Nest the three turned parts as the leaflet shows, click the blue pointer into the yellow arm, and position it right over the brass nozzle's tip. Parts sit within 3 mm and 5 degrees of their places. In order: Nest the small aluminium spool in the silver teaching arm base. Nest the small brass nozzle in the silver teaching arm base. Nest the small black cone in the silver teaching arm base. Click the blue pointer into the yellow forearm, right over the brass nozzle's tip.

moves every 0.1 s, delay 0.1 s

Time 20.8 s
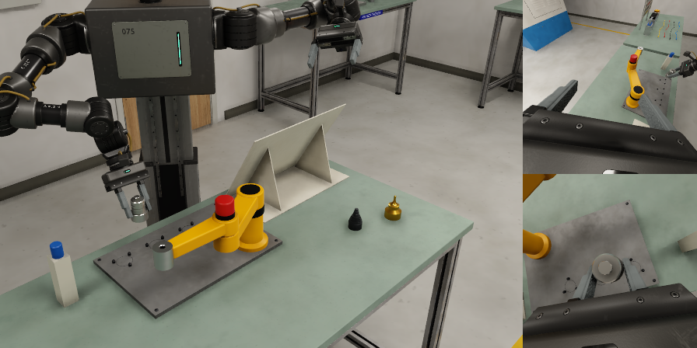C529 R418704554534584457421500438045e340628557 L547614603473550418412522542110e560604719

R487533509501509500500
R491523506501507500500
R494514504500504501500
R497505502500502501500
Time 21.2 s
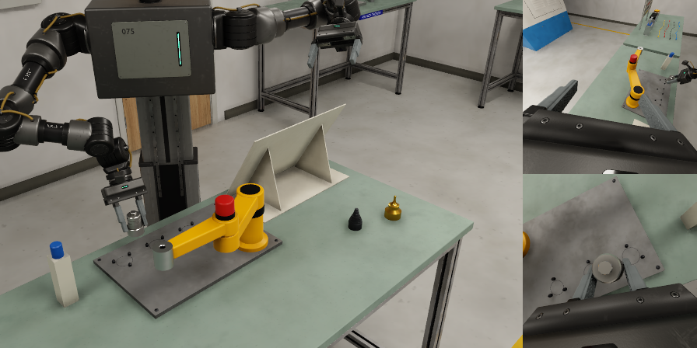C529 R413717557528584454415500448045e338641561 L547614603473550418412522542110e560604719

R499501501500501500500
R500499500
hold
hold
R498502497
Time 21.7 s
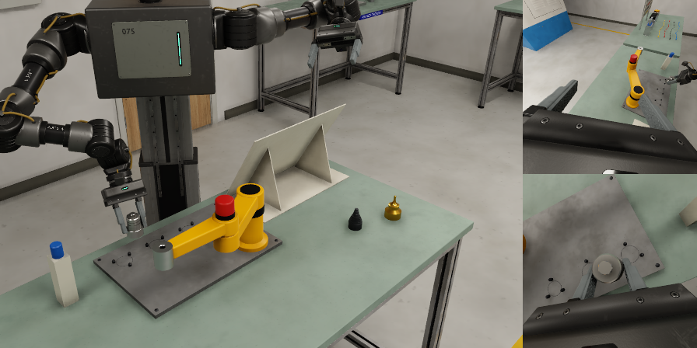C529 R413718558528584454414500448045e338642562 L547614603473550417412522542110e560604719

R496505493
R493510487
R490513481
R488516479
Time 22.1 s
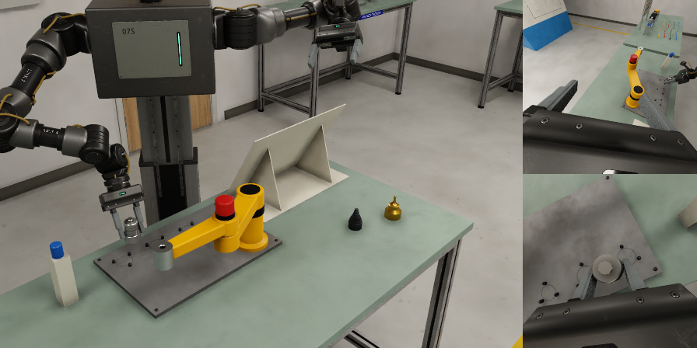C529 R411722553527584454414500449045e332643563 L547614603473550417412522542110e560604719

R489516479e483501506
R491515484e489500504
R494513489
R497511495
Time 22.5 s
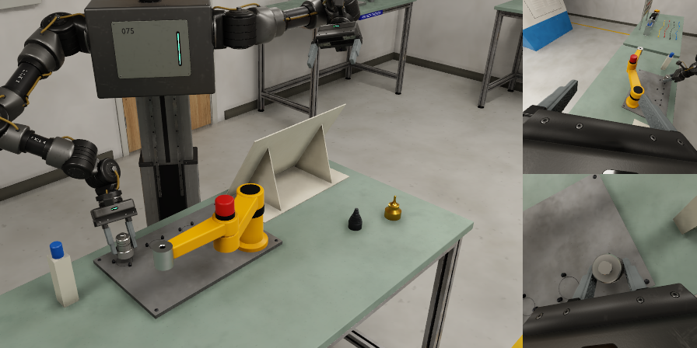C529 R407728546528584454414500449045e328643565 L547614603473550417412522542110e560604719

R499509499
R500507501
R500505501500500500520
R500502500
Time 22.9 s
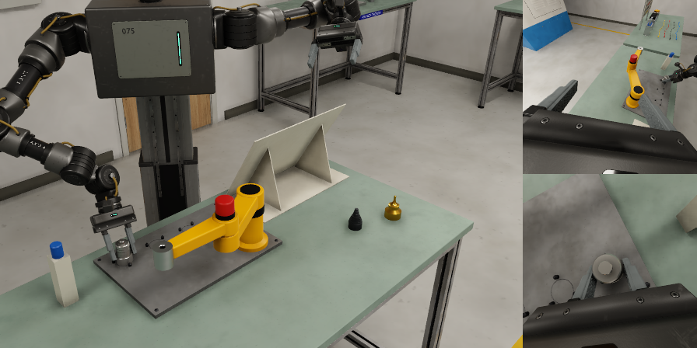C529 R407732545528584454414500448049e327646566 L547614603473550417412522542110e560604719

hold
hold
hold
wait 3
R499500500
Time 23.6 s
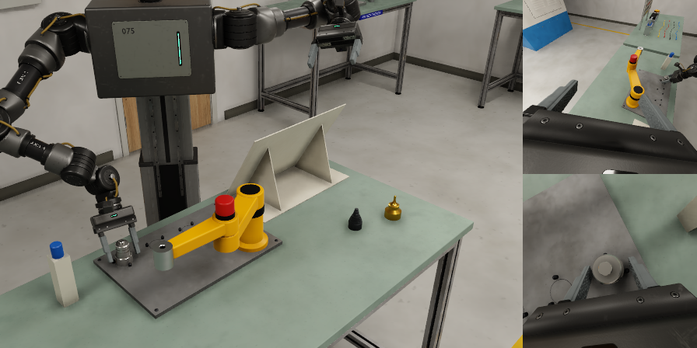C529 R407732545528584454414500448065e327646566 L547614603473550417412522542110e560604719

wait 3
R500494500 L505504497501497501471
R500487501 L512510494503494501500
R499475501 L522519490505490502500
R497465502 L530526487506486504500
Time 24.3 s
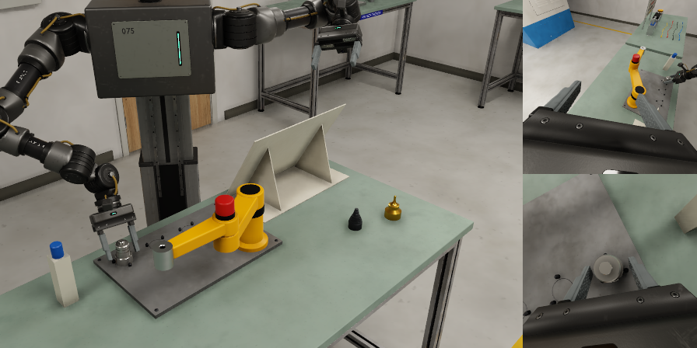C529 R407728546528584454414500448065e327643565 L550617602477552418410520538084e561603718

R492456499500502500500 L534532485507483505500
R487453495500504500500 L535537486508482504500
R481454487500507500500 L534540488508482504500
R476456478501509501500e493458490 L533542490509481504500
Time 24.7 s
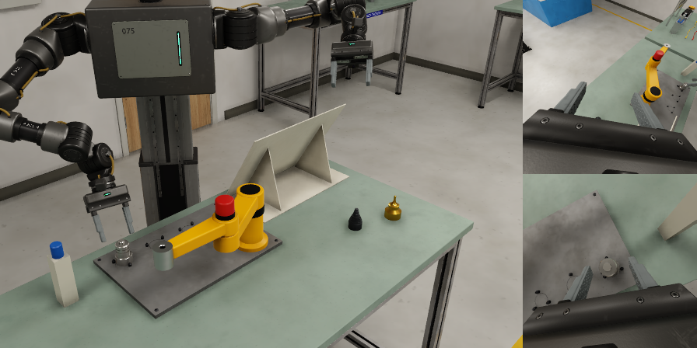C529 R403710545527584453413500451065e324631562 L564631596492559420402511518081e565601712

R472459471501510501500e488458494 L531544493508481504500
R470463467501510501500 L530546495508481504500
R468466465501511501500 L528549498508481505500e509503483
R467469464501511501500 L526549501508481504500e509505483
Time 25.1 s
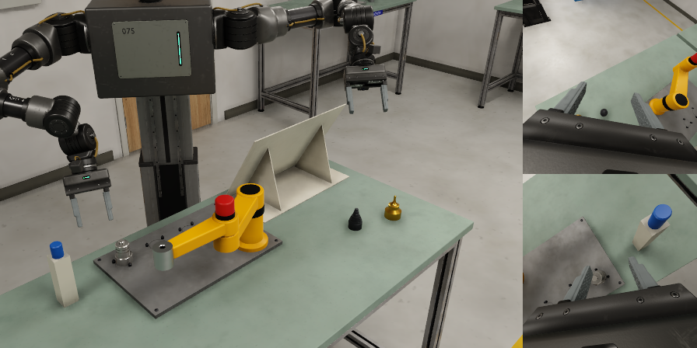C529 R393696534521584450407500462065e320619561 L575647593506567426400504496081e568601706

R466471462501512501500 L525551504508481504500
R467474463501512500500 L524550506507481504500
R469482467502511500500 L522553510507481504500
R472486471501510500500 L520553512507481504500
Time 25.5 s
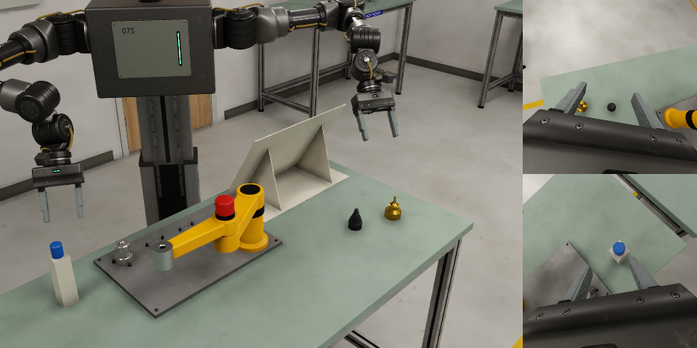C529 R380684520512585449402500478065e313609563 L585668594520575437405500470081e572603699

R480492479501507501500 L519553514507481504500
R488496487500504501500 L519553515507481504500
L519554517507481504500e509509474
R499500499 L517552517507482504500e508511473
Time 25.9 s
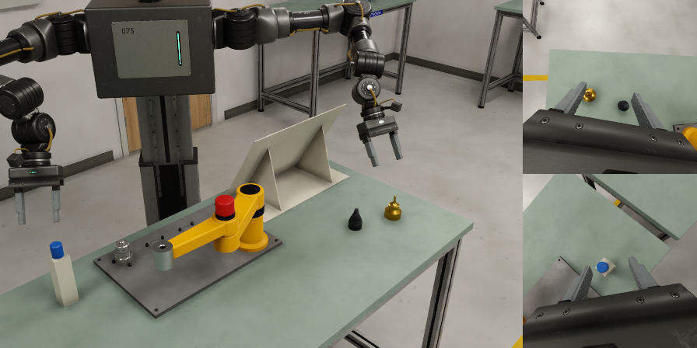C529 R371680510506586450401500488065e311606564 L594690599530582451416498446081e575604689

L515547516506483504500
L512540514505486503500
L508528510503490501500
L504516506502494501500
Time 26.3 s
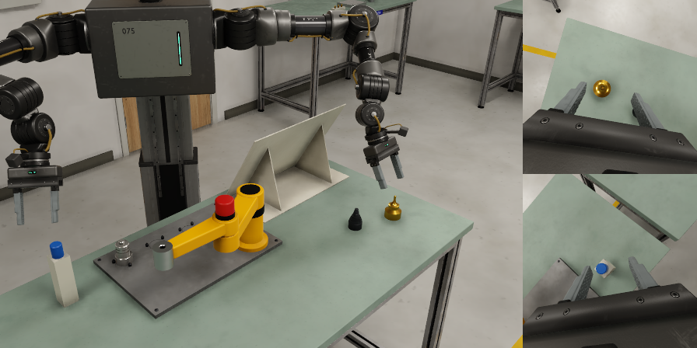C529 R371680510506586449401500488065e310607564 L600709606535588466431499427081e578608678

L501506503
hold
hold
L500500500
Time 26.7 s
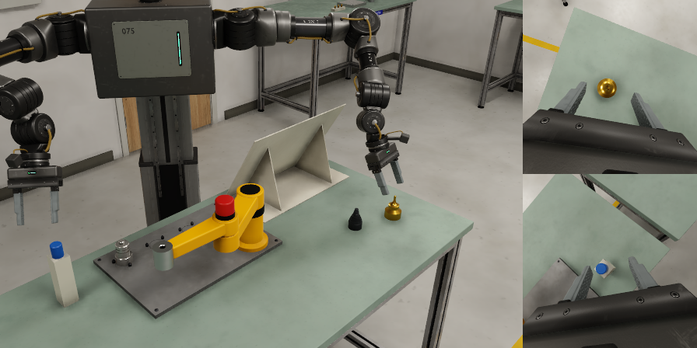C529 R371680510506586449401500488065e310607564 L601714607535588470435500424081e578609675

hold
hold
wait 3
L499499500
hold
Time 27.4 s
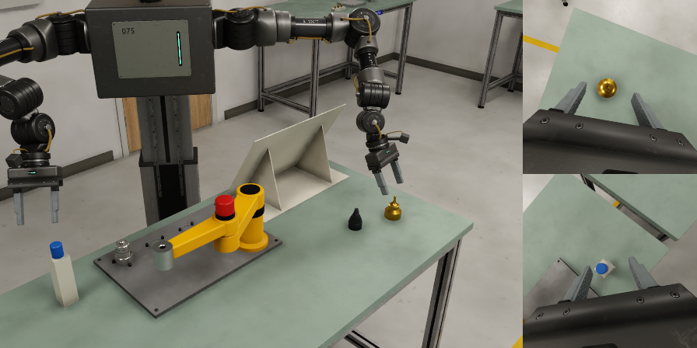C529 R371680510506586449401500488065e310607564 L601714607535588470435500424081e578609675

hold
L500500500
hold
L501504500
L502511499
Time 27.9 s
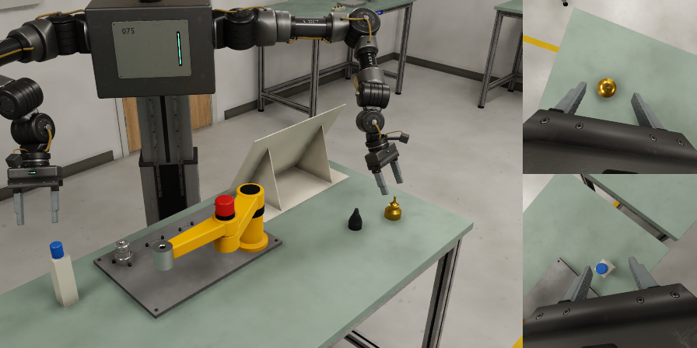C529 R371680510506586449401500488065e310607564 L601714607535588470435500424081e578609674

L503522497
L505533495
L505539496500500499500
L505537496
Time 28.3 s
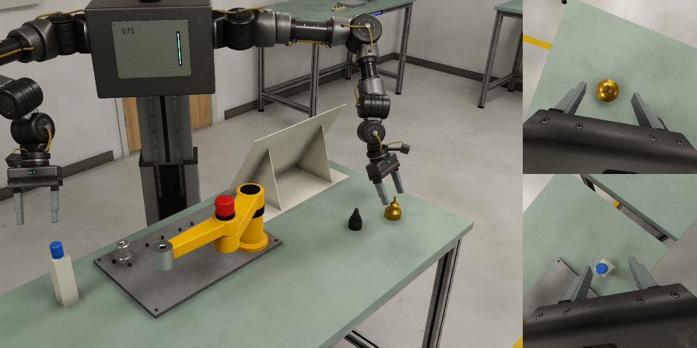C529 R371680510506586449401500488065e310607564 L603724606535588470435500424081e579612668

L503528498
L501518500
L499508501
hold
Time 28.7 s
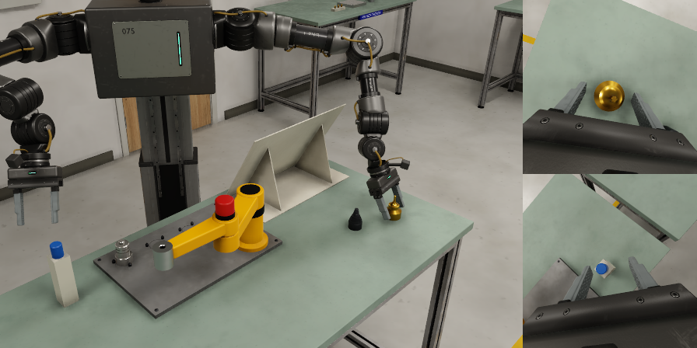C529 R371680510506586449401500488065e310607564 L604735605536588470435500424081e578618658

hold
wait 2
L500500500500500500460
L500500500500500500460
L500500500500500500464
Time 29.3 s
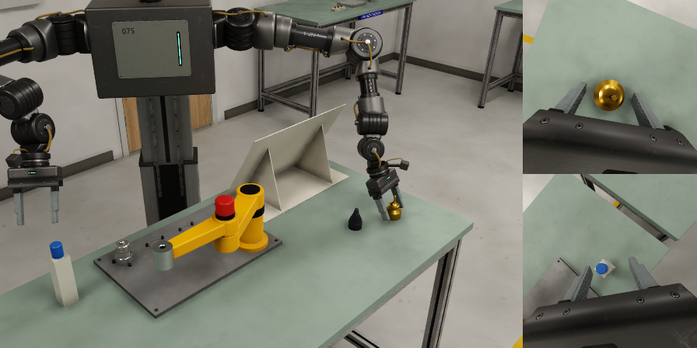C529 R371680510506586449401500488065e310607564 L604735605536588470435500424075e578618658

hold
hold
hold
L500497500
L499492500
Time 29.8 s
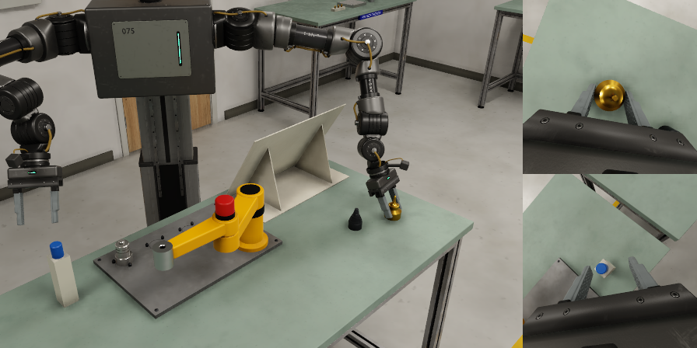C529 R371680510506586449401500488065e310607564 L604735605536588470435500424050e578618658

L496482497500502500500
L489471494500505500500
L480464489500509500500
L470459484500514500500
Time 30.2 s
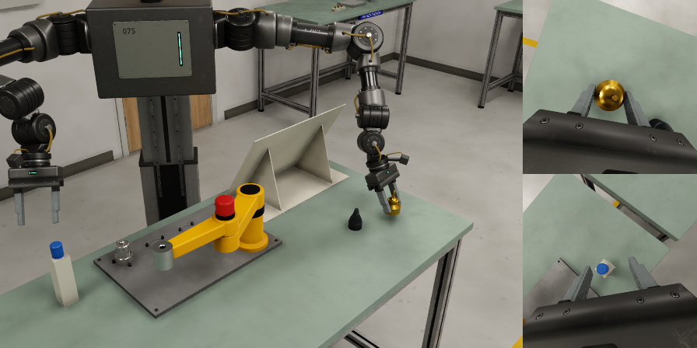C529 R371680510506586449401500488065e311607564 L600726603534589468430501428050e579613664

L462460479499517500500
L459462477499518500500
L457466477500518500500
L455466477500517500500
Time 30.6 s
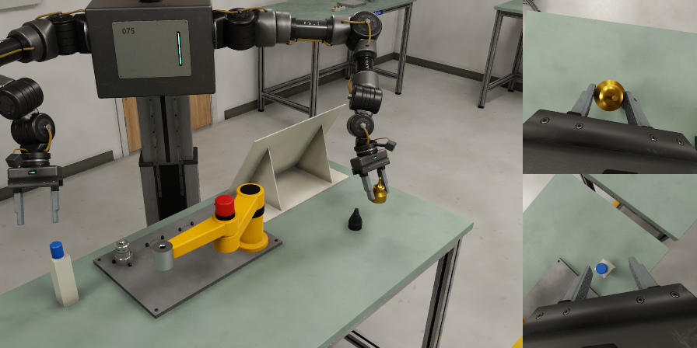C529 R371680510506586449401500488065e310607564 L586712595526588461417500445050e579610670

L453469477500517501500
L452470476500516501500
L450471476500516500500
L450473477500515500500
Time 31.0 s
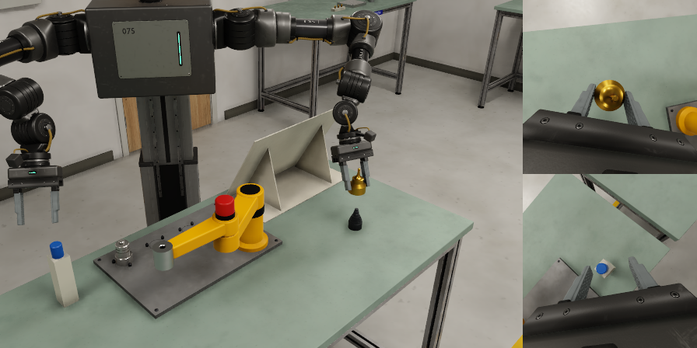C529 R371680510506586449401500488065e311607564 L567700586516589457406500465050e579609668

R499500500 L449475477500515500500
L449476478500515500500
L447477478500514500500e498497460
L447478479500513500500e495496455
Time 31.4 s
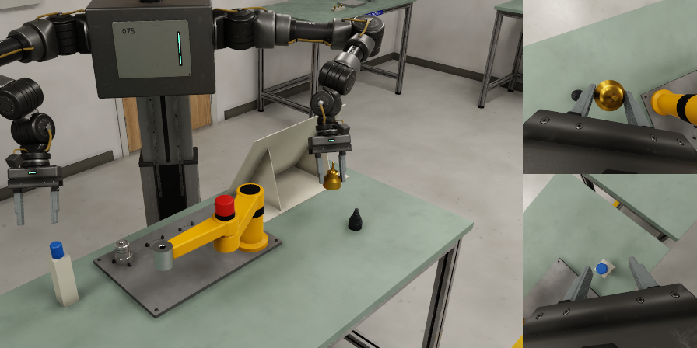C529 R371680510506586449401500488065e310607564 L547691577507589455401501486050e579610657

L446480479499513500500e493494453
Re500501499 L446482481500513500500e489494451
L445482481500512501500e486491448
L445484483500511501500
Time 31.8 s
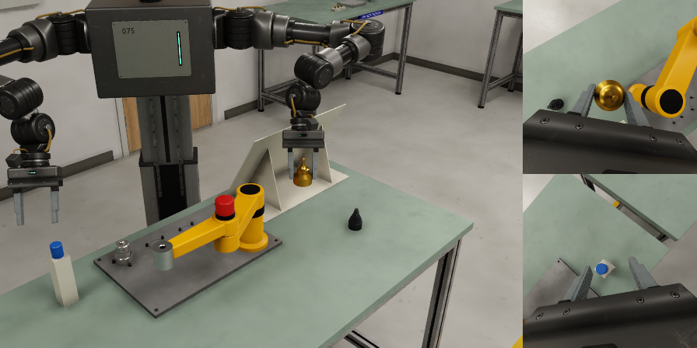C529 R371680510506586449401500488065e310607564 L523682568497589454400500506050e574607632

L445485484500511500500
L445487485500511500500
L443490487499510500500
L442494489499509500500e464494447
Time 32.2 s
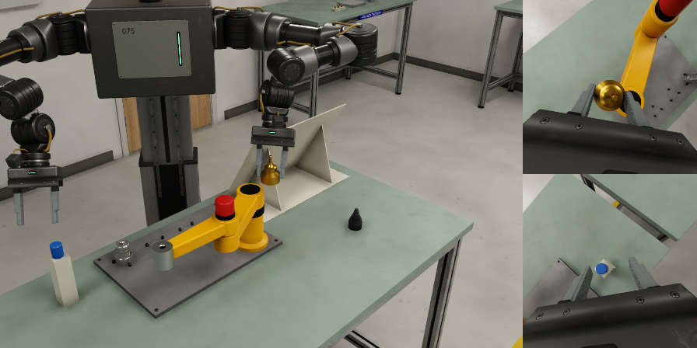C529 R371680510506586449401500488065e310607564 L503678562491589455402500519050e567605616

L442499492500509500500e459494450
Re500498499 L443504495500508500500e457498455
L445511500500508500500e456506458
Re499495500 L447515502499508501500e456512463
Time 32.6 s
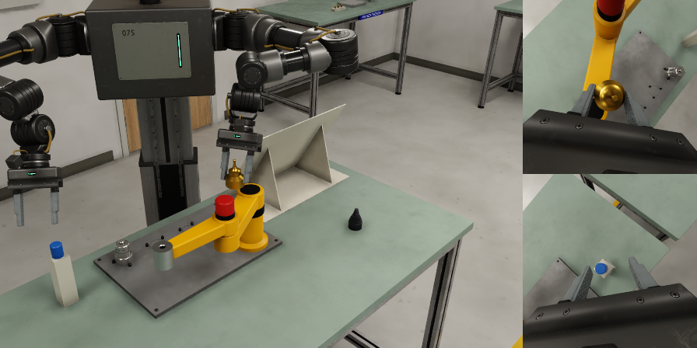C529 R371680510506586450401500488065e310607564 L480679558486589456405500531050e550603595

L451525506500507501500e459521470
L455531509500506501500e460528475
L459535510499506500500e463532480
L461540512499506500500e465538486
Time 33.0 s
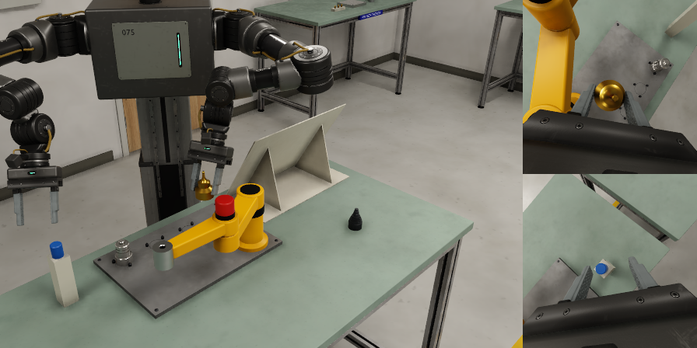C529 R371680510506586450401500488065e311606564 L457693561481589458409500541050e529615579

L465541512499505500500e470542493
L470542513500504500500e475543498
L474538511500503501500e482537502
L479534509500503501500
